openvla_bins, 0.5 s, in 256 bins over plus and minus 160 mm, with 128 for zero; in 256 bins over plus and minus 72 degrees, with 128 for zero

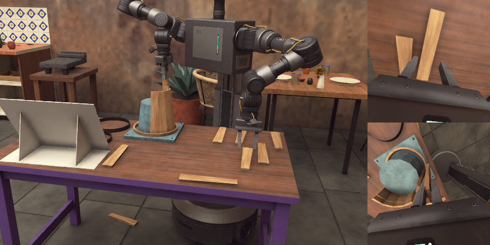R -99 -242 1806, 3 91 41, 41 -39 83, 13. L 275 98 1482, -2 94 33, -97 -10 22, 54. Base. Camera 1380, 2 -95 -33

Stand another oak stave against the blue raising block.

126 149 137 128 127 128 0 130 129 128 128 127 127 126 128 128 128
